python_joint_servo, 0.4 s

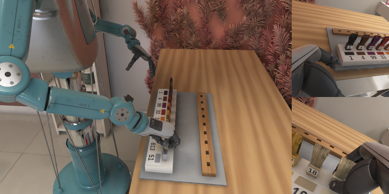R joints -13 49 -16 93 29 -21 45, 386 -381 56, 17 28 -95, 97 -24 11, 8, tips 15 35 124, 21 58 125, 4 59 124. L joints -4 28 -29 104 55 -44 32, 315 67 99, -27 -75 -60, -95 13 27, 96, tips 15 12 123, 21 -106 124, 4 -106 125. Torso joints 479. Base. Camera 310 -988 620, 2 85 -53, 100 -5 -3
right.servo_j([-0.226, 0.854, -0.271, 1.622, 0.500, -0.359, 0.781])
right.gripper.move(0.008)
right.move_thumb(0.015, 0.035, 0.124)
right.move_index(0.021, 0.058, 0.125)
right.move_middle(0.004, 0.059, 0.124)
left.servo_j([-0.071, 0.493, -0.502, 1.810, 0.967, -0.766, 0.563])
left.gripper.move(0.096)
left.move_thumb(0.015, 0.012, 0.123)
left.move_index(0.021, -0.106, 0.124)
left.move_middle(0.004, -0.106, 0.125)
torso.move(0.479)
base.move(0.000, 0.000, 0.000)

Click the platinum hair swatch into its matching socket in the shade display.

right.servo_j([-0.242, 0.862, -0.256, 1.650, 0.498, -0.385, 0.789])
right.gripper.move(0.000)
right.move_thumb(0.017, 0.057, 0.115)
right.move_index(0.020, 0.044, 0.119)
right.move_middle(0.004, 0.054, 0.122)
left.servo_j([-0.072, 0.494, -0.501, 1.813, 0.966, -0.767, 0.564])
